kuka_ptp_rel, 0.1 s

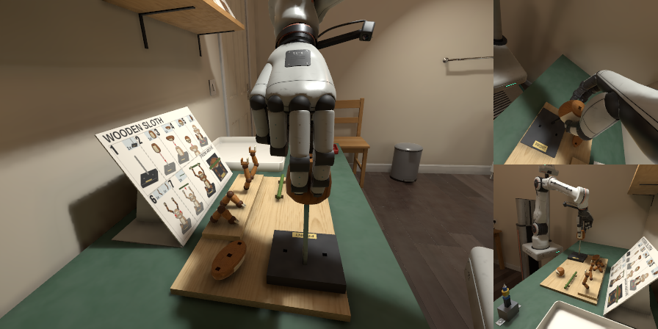R joints -3 1 105 0 107 -150, 439 137 212, 0 0 -100, -39 92 0, 46, tips 22 31 176, 34 99 178, 8 98 178, -14 61 80, -31 59 72. Torso joints 409. Camera 315 462 360, 55 -75 -35, -82 -57 -6

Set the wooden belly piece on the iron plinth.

PTP_REL {A1 0.01, A2 0.07, A3 0.22, A4 0.16, A5 -0.32, A6 -0.01}
GRIP(31.0)
